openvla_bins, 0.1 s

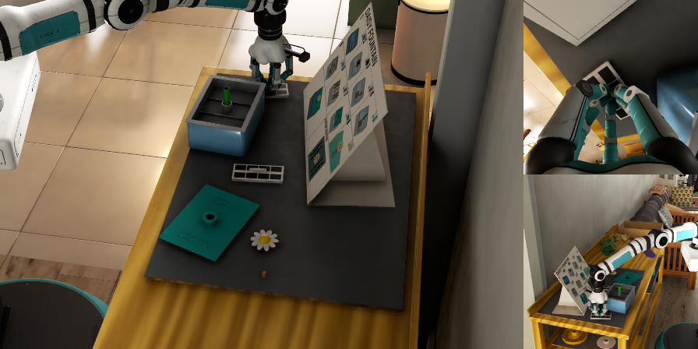R 22 -229 2214, 1 75 67, -100 5 -4, 15, tips 0 -15 146, 10 -2 148, 10 12 147, -9 12 146, -8 -2 148. Base. Camera 1338, 0 -75 -67

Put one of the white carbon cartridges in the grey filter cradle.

128 128 128 128 128 128 0 128 129 127 127 128 127 128 127 128 129 126 126 128 128 128 128 128 128
